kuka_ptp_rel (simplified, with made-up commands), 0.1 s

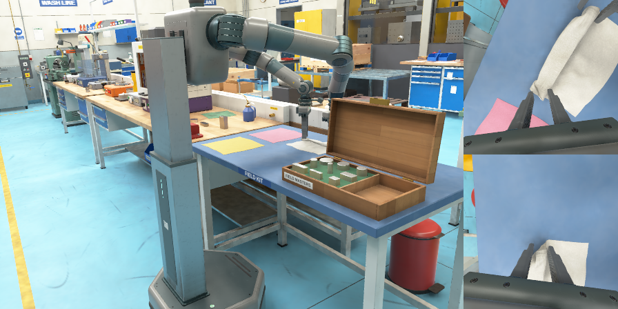R joints 79 26 -119 74 89 -54 -35, 660 -208 30, 0 0 -100, -100 7 0, 35. L joints 76 4 -117 62 -90 59 -170, 657 3 31, 0 0 -100, -78 -62 0, 35. Torso joints 918. Base. Camera -724 -1501 566, 50 82 -30, 85 -53 -5

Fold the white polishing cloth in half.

R: PTP_REL {A1 0.10, A2 0.07, A3 0.03, A4 0.08, A5 0.03, A6 -0.09, A7 -0.02}
L: PTP_REL {A1 0.72, A2 0.33, A3 0.13, A4 1.05, A5 0.09, A6 0.38, A7 0.50}
